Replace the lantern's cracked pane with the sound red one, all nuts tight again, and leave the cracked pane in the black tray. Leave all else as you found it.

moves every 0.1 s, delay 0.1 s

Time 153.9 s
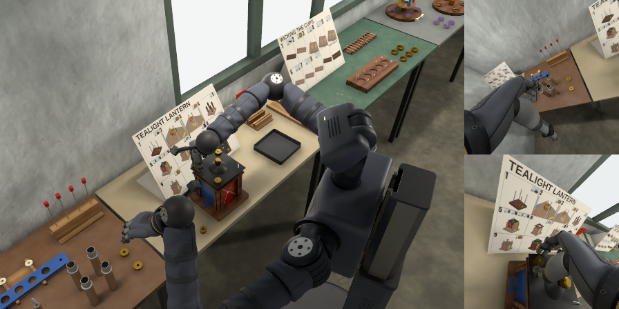C545 R465774515499600499480501598028t515525624i524568626m506568625r490540566l478540559e530712544 L444735408500600500589500455096t515512623i521394624m504394625r487393622l472396602e475746344

R501500499500553499500e479492461
R500499499500544499500e485496469
R500499500500533499500
R500499500500518500500
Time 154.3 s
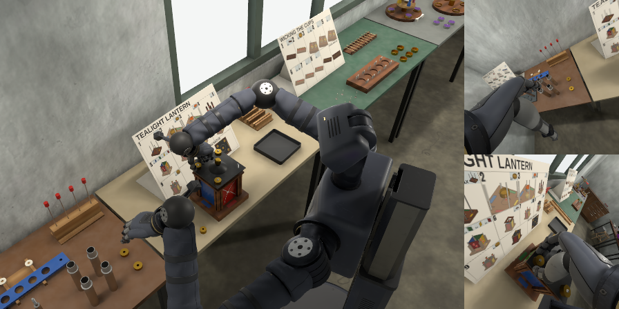C545 R465774515500600500553500585028t515525624i524568626m506568625r490540566l479539560e521709528 L444735408500600500589500455096t515512623i521394624m504394625r487393622l472396602e475746344

R501501500500506500500
hold
hold
Rt500502500i500495499m500497500
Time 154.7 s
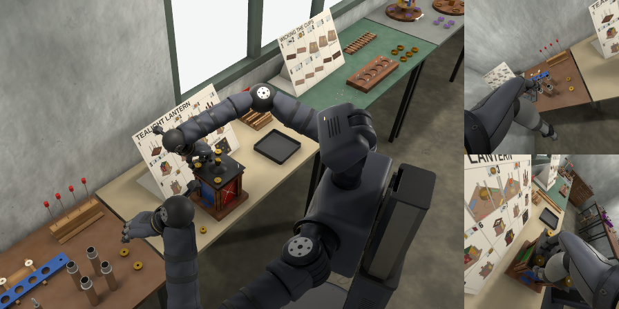C545 R466774515500600500566500575028t515525624i524568626m506568625r490540566l479539560e520710526 L445735408500600500589500455096t515512623i521394624m504394625r487393622l472396602e475746344

R500500500500499500500t500504500i500493499m500496500
R500500500500498500500m500496500
R500500500500497500500t500504500i500495500m500496500
R500500500500496500500t500498500i500496500m500496500
